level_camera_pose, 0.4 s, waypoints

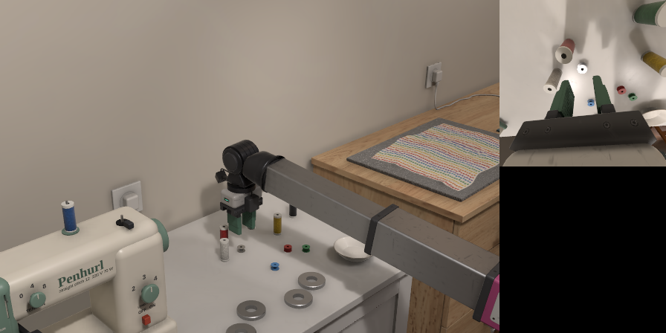R -27 824 1490, -1 100 0, 73 0 68, 34. Camera 899, 0 41 91, 100 1 0
R493706623499600500573500568034

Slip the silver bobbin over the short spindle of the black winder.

R492721622501600500573500568034
